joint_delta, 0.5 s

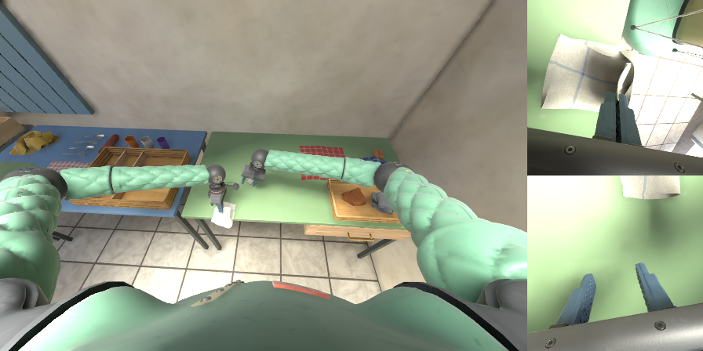R joints 56 26 -87 97 63 -63 -106, 681 83 893, 2 33 -94, 5 94 33, 50. L joints 59 49 -97 111 75 -78 -29, 538 213 871, -31 2 -95, -95 5 31, 2. Torso joints 915. Base. Head 0 52. Camera 141 3 1667, 61 0 -79, 0 -100 0

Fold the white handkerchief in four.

L499493502482522493484498 B500500500 E501500
